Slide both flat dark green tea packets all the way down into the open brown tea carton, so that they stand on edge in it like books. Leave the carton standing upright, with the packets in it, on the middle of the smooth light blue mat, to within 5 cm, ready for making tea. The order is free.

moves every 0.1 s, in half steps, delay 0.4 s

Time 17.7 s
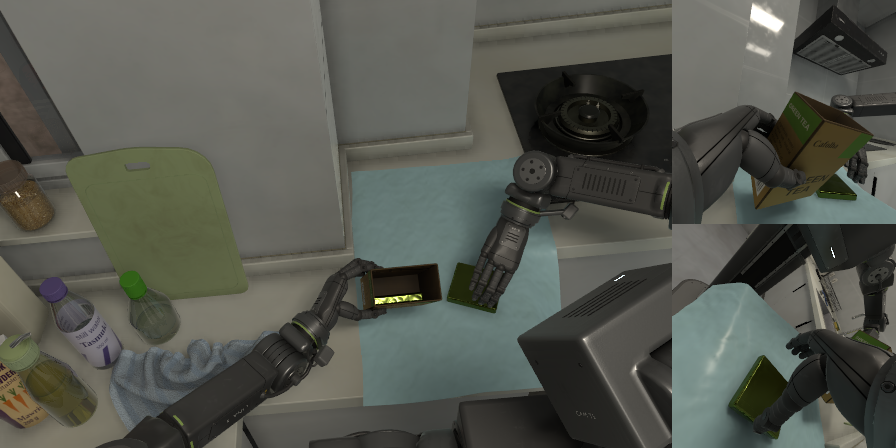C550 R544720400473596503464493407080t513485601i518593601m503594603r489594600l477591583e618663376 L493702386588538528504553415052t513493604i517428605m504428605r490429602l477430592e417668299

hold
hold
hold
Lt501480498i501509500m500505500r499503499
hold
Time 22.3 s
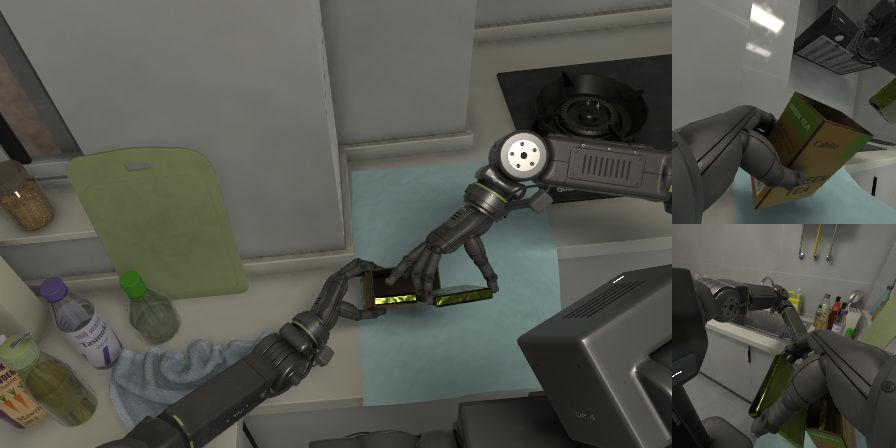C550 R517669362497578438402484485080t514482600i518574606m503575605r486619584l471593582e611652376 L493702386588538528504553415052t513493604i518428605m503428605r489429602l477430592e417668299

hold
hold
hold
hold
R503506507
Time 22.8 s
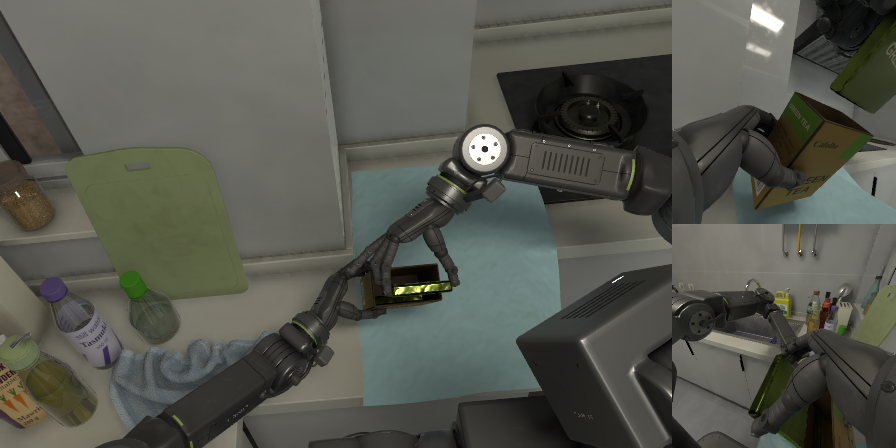C550 R505667364495574433401487493080t514482600i518574606m503575605r486619584l471593582e601652377 L493702386588538528504553415052t513493604i518428605m503428605r489429602l477430592e417668299

R502514515
R501528526501498503500
R498540534501496505500
R496550537500496507500
R497556540500496507500
R496556537500494507500
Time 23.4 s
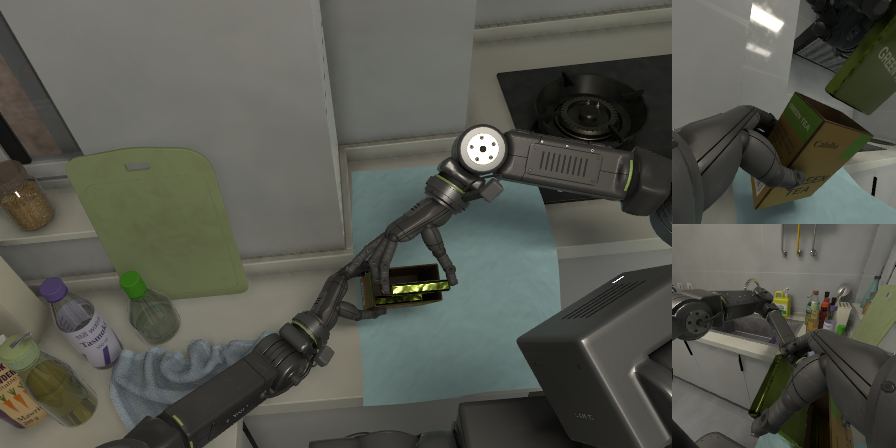C550 R505668365495574433401487493080t514482600i518574606m503575605r486619584l471593582e600653377 L493702386588538528504553415052t513493604i518428605m503428605r489429602l477430592e417668299

R496550533500494507500
R497540524e479522499
R499528518501498505500
hold
R502506504
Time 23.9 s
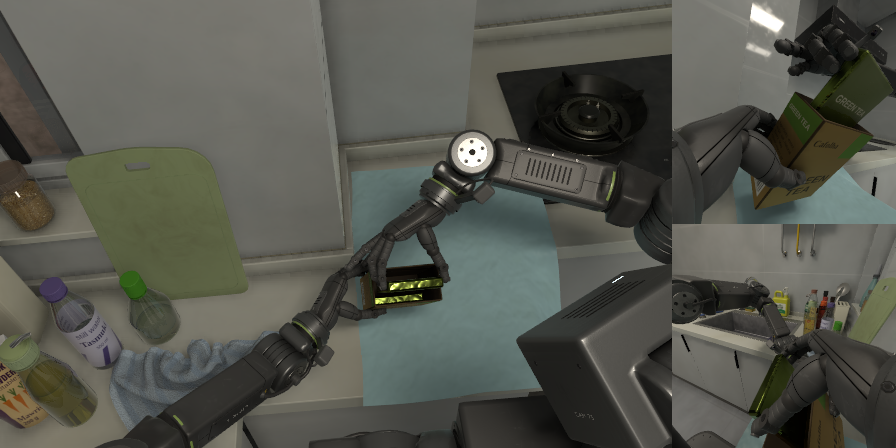C550 R504678373494574433402483490080t514482600i518574606m503575605r486619584l471593582e597661378 L493702386588538528504553415052t513493604i518428605m503428605r489429602l477430592e417668299

hold
hold
hold
Rt499503501i500496500m500496500r500502498 Lt501480498l499502500
Rt500501500i500499500m500499500r500501499l500501500
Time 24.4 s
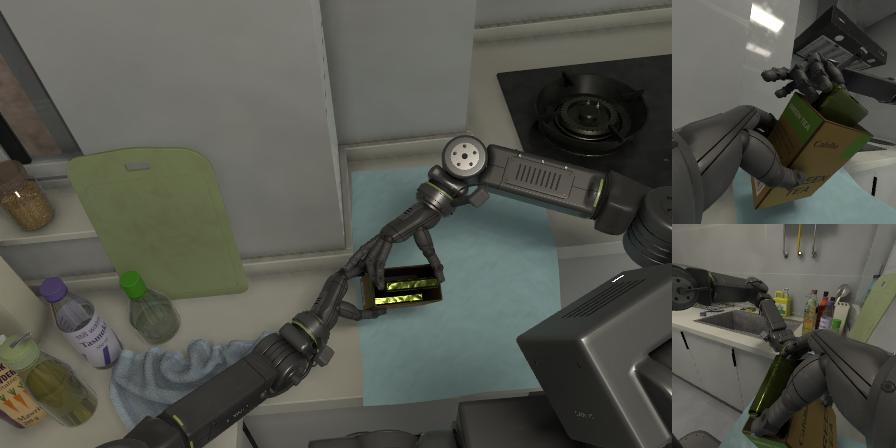C550 R503684377493574433403479488080t514482600i518574606m503575605r486619584l471593582e594665378 L493702386588538528504553415052t513493604i518428605m503428605r489429602l477430592e417668299

Rt500499500i500501500m500501500
Rt500499499i500501500m500501500l500501499
Rt500498499i500502500m500502500r500501498l500502498
Rt498498498i500502500m500502500r500502497l500503498
Rt500496497i500509500m500509500r501500499l501504497 Lt499480498l501502500
R502498497t499495496i500515496m500515498r502497502l503502498
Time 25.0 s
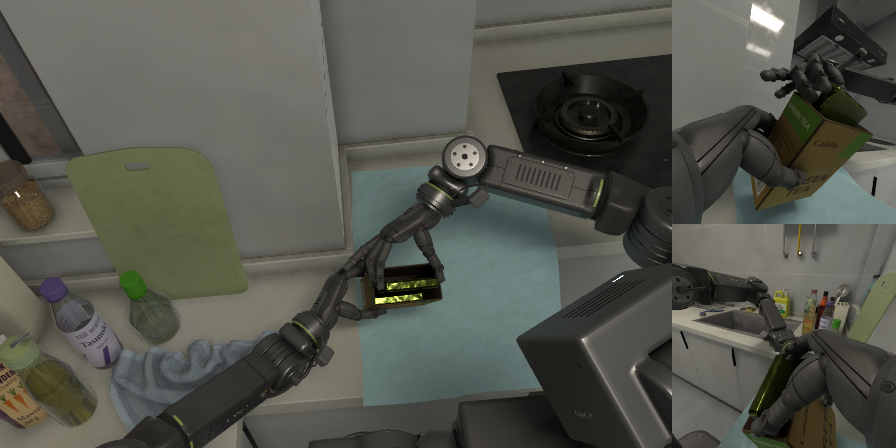C550 R503684377493574433403479488080t514482600i518575606m503576605r486620583l471593582e594665378 L493702386588538528504553415052t513493604i517428605m503428605r489429602l476430591e417668299

R504492493t500499499m501515498r503492507l504498501
R507482488t500502501i499507497r503488509l503496503
R516468482501502498500t500505503r502487509l502496504
R531456476504504498500t501505503r501489507
R557452476506512494500t501505503i500504498r500492505
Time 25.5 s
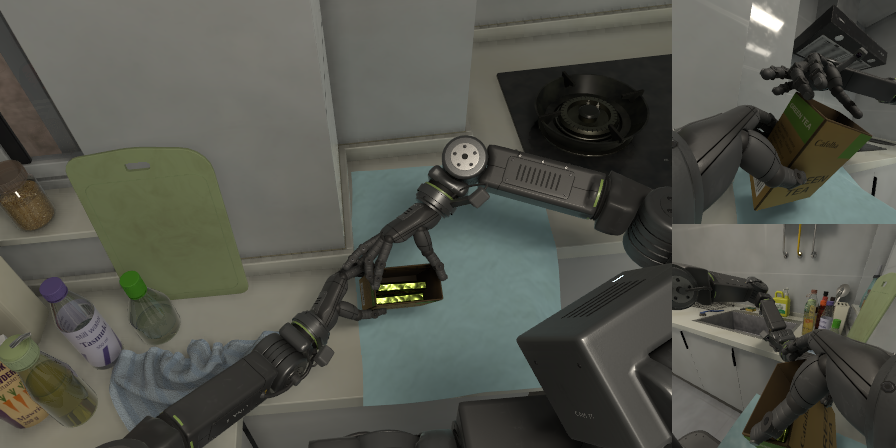C550 R503684377493574433403479488080t513477596i518586605m503585605r486620582l472597579e594665378 L493702386588538528504553415052t513493605i517428605m503429605r489429602l477430591e417668299

R587454480510518492500t501505503i500504498r500494504e606458492 L503498499
R612460486512526491500t500504502r500495503e631454481 L512496507496500500500
R625470491513528489500t499502501r500495503e638454469 L522496518489500498500
R632484498514532488500r500495503e645462454 L533494534481502496500
R632494505515532486500r500495503e633470447 L544494550475502492500
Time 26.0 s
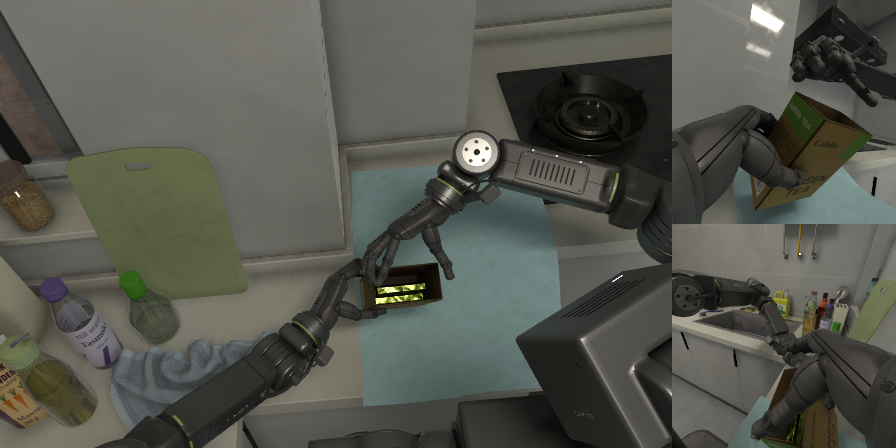C550 R507678374492575435402481490080t513482599i517589604m503594603r489604594l476592583e600661378 L493702386588538528504553415052t513493605i517428605m503429605r489429602l477430591e417668299

R622504511515530486500e619478443 L555492564468502490500
R610510515514526488500e600484443 L562492571464502490500
R597514514513524489500 L567492578461504488500
R585512514511520490500 L571496583458504488500
R574510510510518492500 L572504586455504489500
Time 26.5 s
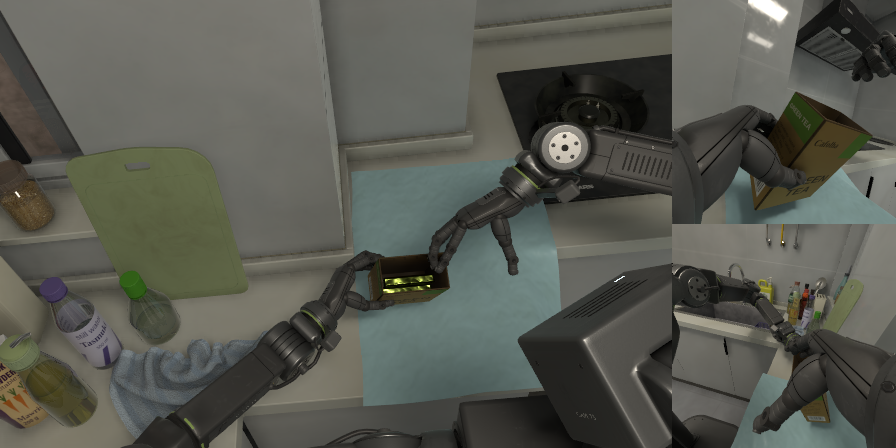C550 R531673374485582445401488509080t513485601i517590604m503594603r489596599l476591584e629653371 L497702390589538523504545411052t513493605i517428605m503429605r489429602l477430591e419677301

R559508507507514492500 L563528573460502492500
R544506505506510494500 L549548558470502496500
L530560535481500496500
R510500499 L515558518t498480497m501505499
L504546505
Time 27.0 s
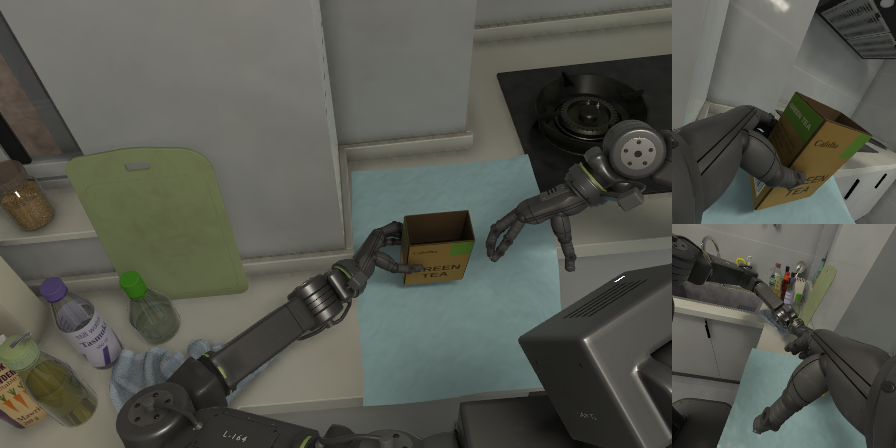C550 R550675377483588455403494525080t513485601i517590604m503594603r489594600l476591584e646651361 L511701406593534510504519402052t513493605i517428605m503429605r489429602l477430591e424678323

L500528500
L501512498
L502504497499500502500
hold
Lt499481498i500508500l500503501
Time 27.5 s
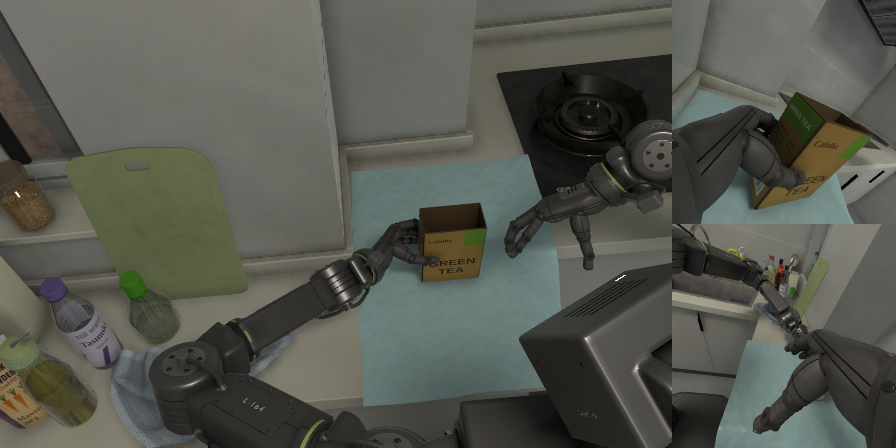C550 R556676378483589458404496529080t513485601i517590604m503594603r489594600l476591584e650651357 L518711414595532505503504400052t512493604i517429605m504429605r489429602l477430591e430679335

hold
L501500498t500483498m500504499
hold
Lt500481498l501502500
hold
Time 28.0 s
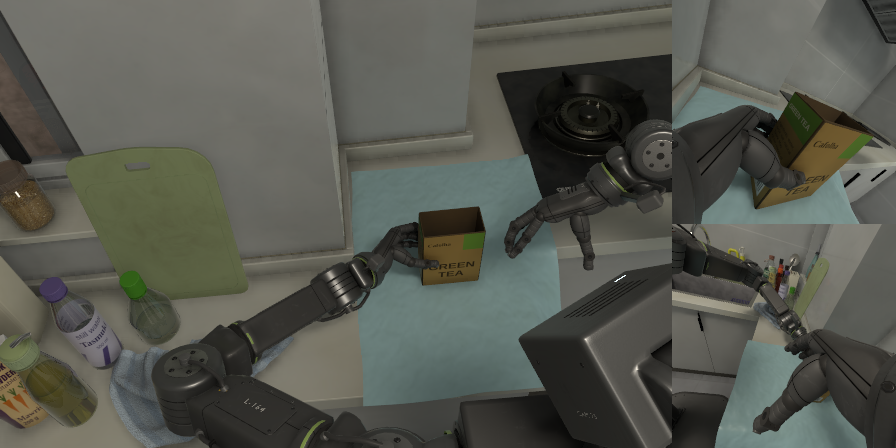C550 R556676378483589458404496529080t513485601i517590604m503594603r489594600l476591584e650651357 L518713414594533505504504400052t512493604i518429605m504429605r489429602l477430591e430680335

R499500497
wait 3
Lt499486499i500507500m500504500r500502500
Lt500496500i500502500m500501500r500501500l500501500
Lt500501500i500499500m500499500r500499500l500499500
Lt500501500i500498500m500498500r500498500l500498500
Lt500501500i500498500m500498500r500497500l500499500
Lt500502500i500498500m500497500r500497500l500498500
Lt500506500i500494500m500494500r500494500l500493499
Lt499511500i500489500m500489500r500490500l500487496
Li500491500r500491500
